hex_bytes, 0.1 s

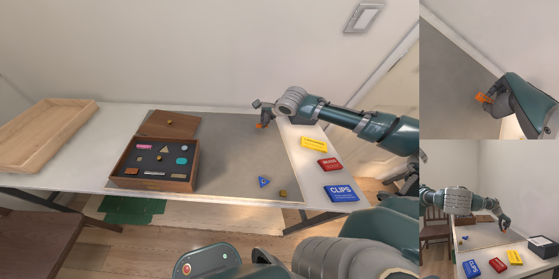R 251 454 491, 0 100 0, 4 0 100, 2, tips 15 34 124, 16 58 125, 7 44 65, -9 41 58, -21 40 52. Base. Head -14 49. Camera 515, 0 76 66, 100 0 0

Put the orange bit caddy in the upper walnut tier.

87C79D71D80C802803FFF8008008008008008008018077EE800800800800800800800800800800800
